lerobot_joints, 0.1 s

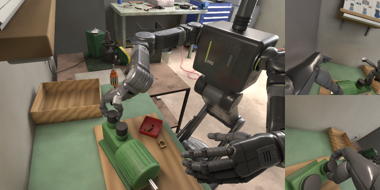R joints 91 5 -89 59 55 -106 113, 603 -88 181, 0 0 -100, 44 -90 0, 36, tips 14 21 124, 24 71 125, 6 72 125, -10 43 56, -22 42 51. L joints 47 29 8 95 65 -84 33, 566 268 350, 20 -79 -58, -97 -11 -20, 96, tips 15 12 123, 21 -106 124, 4 -106 125, -13 -107 122, -28 -104 102. Torso joints 320. Base. Camera 831 371 670, -51 -62 -60, -80 60 6
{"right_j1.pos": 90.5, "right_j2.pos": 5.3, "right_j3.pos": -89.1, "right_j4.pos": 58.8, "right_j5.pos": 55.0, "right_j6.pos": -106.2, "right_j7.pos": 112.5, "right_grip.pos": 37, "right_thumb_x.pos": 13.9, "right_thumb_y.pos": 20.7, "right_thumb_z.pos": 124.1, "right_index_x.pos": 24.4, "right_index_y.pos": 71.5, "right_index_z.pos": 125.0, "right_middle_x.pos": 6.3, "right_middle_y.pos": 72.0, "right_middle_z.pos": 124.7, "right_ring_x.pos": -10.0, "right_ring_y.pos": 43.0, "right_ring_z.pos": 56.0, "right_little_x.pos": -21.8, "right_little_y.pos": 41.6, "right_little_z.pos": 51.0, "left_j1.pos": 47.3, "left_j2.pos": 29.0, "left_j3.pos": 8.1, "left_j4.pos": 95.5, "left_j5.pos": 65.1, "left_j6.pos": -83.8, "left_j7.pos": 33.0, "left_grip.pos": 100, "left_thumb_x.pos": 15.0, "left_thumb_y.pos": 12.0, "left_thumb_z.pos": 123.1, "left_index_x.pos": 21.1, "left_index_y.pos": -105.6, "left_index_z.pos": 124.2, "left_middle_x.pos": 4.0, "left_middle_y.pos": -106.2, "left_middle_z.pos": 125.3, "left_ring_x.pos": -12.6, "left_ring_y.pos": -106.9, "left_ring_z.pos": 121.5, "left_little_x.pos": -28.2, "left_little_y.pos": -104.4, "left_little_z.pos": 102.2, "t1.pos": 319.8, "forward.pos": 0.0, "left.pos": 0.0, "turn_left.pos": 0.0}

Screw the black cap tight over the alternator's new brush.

{"right_j1.pos": 89.9, "right_j2.pos": -4.0, "right_j3.pos": -86.7, "right_j4.pos": 39.7, "right_j5.pos": 55.5, "right_j6.pos": -112.6, "right_j7.pos": 121.5, "right_grip.pos": 22, "right_thumb_x.pos": 15.9, "right_thumb_y.pos": 32.7, "right_thumb_z.pos": 122.1, "right_index_x.pos": 23.5, "right_index_y.pos": 65.5, "right_index_z.pos": 124.0, "right_middle_x.pos": 6.3, "right_middle_y.pos": 67.0, "right_middle_z.pos": 123.7, "right_ring_x.pos": -10.2, "right_ring_y.pos": 43.3, "right_ring_z.pos": 55.8, "right_little_x.pos": -21.4, "right_little_y.pos": 41.5, "right_little_z.pos": 51.4, "left_j1.pos": 47.3, "left_j2.pos": 29.0, "left_j3.pos": 8.1, "left_j4.pos": 95.5, "left_j5.pos": 65.1, "left_j6.pos": -83.8, "left_j7.pos": 32.9, "left_grip.pos": 100, "left_thumb_x.pos": 15.0, "left_thumb_y.pos": 11.9, "left_thumb_z.pos": 123.1, "left_index_x.pos": 21.1, "left_index_y.pos": -105.6, "left_index_z.pos": 124.2, "left_middle_x.pos": 4.0, "left_middle_y.pos": -106.2, "left_middle_z.pos": 125.3, "left_ring_x.pos": -12.6, "left_ring_y.pos": -106.9, "left_ring_z.pos": 121.5, "left_little_x.pos": -28.2, "left_little_y.pos": -104.4, "left_little_z.pos": 102.2, "t1.pos": 319.8, "forward.pos": -0.1, "left.pos": 0.1, "turn_left.pos": 0.0}
